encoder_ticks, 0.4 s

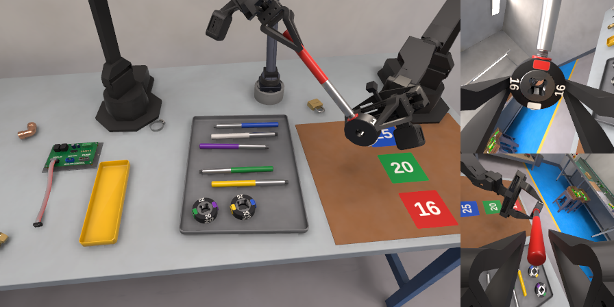R joints 62 6 69 -13 54 162, 344 -13 373, 52 60 -61, 85 -30 44, 30. L joints 43 4 122 1 -38 131, 445 112 256, 74 -67 4, -43 -51 -74, 59. Camera 839 -132 647, -67 -1 -75, 2 100 -2
2754,2113,2838,1899,2659,3895,30,2540,2088,3438,2062,1618,3539,59

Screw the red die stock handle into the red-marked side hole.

2754,2113,2838,1883,2650,3372,48,2540,2088,3438,2062,1618,3539,49
